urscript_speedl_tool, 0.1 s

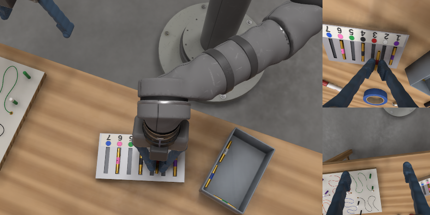R -252 645 382, 0 100 0, 96 0 -30, 124. L 0 760 101, -4 96 -27, 100 2 -10, 6. Camera 1618, 1 96 29, 100 -1 0

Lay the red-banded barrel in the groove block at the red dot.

speedl(in_tool([0.000, 0.000, 0.000, 0.00, 0.00, 0.00]), a=5) # right
rq_move(0) # right
speedl(in_tool([-0.001, -0.011, 0.008, 0.01, -0.02, -0.05]), a=5) # left
rq_move(239) # left
